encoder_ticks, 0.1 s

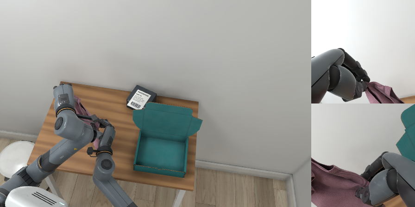R joints 20 18 -51 101 -46 -39 144, 586 92 200, 53 81 -26, 85 -49 20, 1, tips 18 37 123, 24 55 125, 6 55 125, -13 49 122. L joints 38 12 -26 119 -39 -105 43, 573 179 380, 51 33 -79, -67 -42 -61, 0, tips 15 -47 120, 24 -57 125, 6 -52 124, -13 -48 121. Torso joints 636. Base. Camera -51 -246 1323, 58 8 -81, 25 -97 8
2270,2257,1468,3193,1519,1601,3690,1,18,37,123,24,55,125,6,55,125,-13,49,122,2476,2188,1750,3403,1605,855,2539,0,15,-47,120,24,-57,125,6,-52,124,-13,-48,121,636,0,0,2048

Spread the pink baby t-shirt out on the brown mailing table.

2291,2295,1460,3229,1571,1581,3625,0,21,64,111,23,38,118,6,46,121,-13,48,121,2451,2194,1766,3435,1630,883,2516,0,20,-65,111,22,-38,117,6,-47,121,-13,-48,121,636,0,0,2048
